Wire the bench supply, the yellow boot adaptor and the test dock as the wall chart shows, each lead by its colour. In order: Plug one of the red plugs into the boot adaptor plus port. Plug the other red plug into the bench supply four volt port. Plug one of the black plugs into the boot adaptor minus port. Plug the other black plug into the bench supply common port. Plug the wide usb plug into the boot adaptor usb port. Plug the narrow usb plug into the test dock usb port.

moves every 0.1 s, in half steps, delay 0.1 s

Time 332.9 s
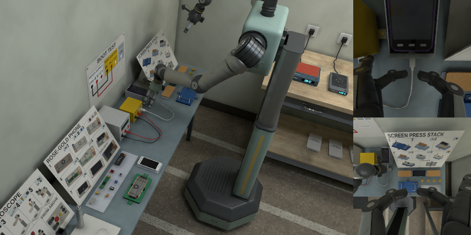C543 R540757717464593511530500595017t500482629i523603629m500516631r477602629e614671759 L495857669484599504541503591017t500520629i523415642m500484631r477400631e560772598

L562456451513500524500i500499499
L569462446514502526500i500506506
L571462446514502526500i500504504
L570464450514500524500
L565468455513502522500
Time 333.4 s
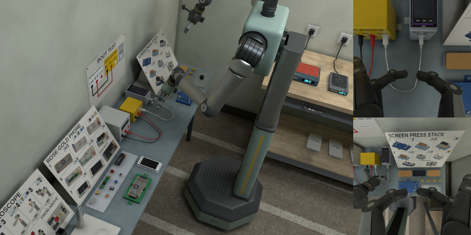C543 R540757717464593511530500595017t500482629i523603629m500516631r477602629e614672759 L508845657464592514541502591016t500518629i523398629m500484631r477397629e571782565

L550478463509502518500
L534484473508500513500
L521492485
hold
hold
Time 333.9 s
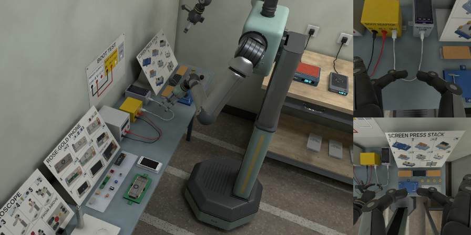C543 R539757717464593511530500595017t500482629i523603629m500516631r477602629e614672759 L521838647449583523541500591016t500518629i523398630m500484631r477397629e563774546

L502498498
hold
hold
hold
hold
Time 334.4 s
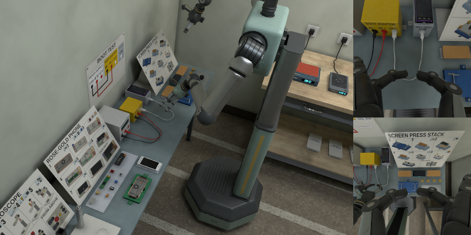C543 R539757717464593511530500595017t500482629i523603629m500516631r477602629e614672759 L521838647449583523541500591016t500518629i523398630m500484631r477397629e563774546

hold
hold
hold
hold
hold
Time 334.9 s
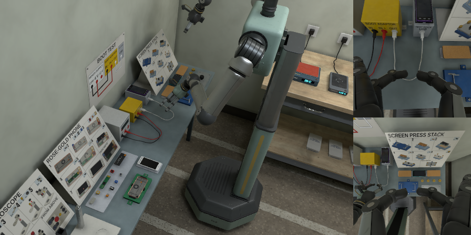C543 R539757717464593511530500595017t500482629i523603629m500516631r477602629e614672759 L521838647449583523541500591016t500518629i523398630m500484631r477397629e563774546

done
